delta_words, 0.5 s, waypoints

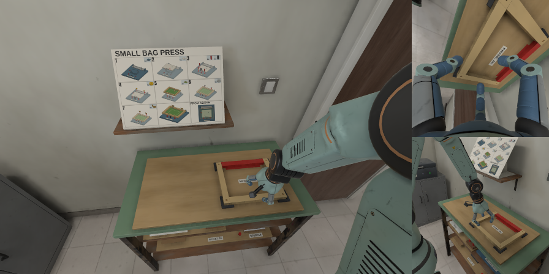R 228 591 357, 1 96 28, -12 -28 95, 72, tips 0 -44 146, 38 22 146, -38 22 147. Base. Camera 741, 0 66 75, 100 0 0

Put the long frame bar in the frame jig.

R down 2 near 2 tipaway 1 tipright 1 open 1t500500500i500500500m500500500 B500500500
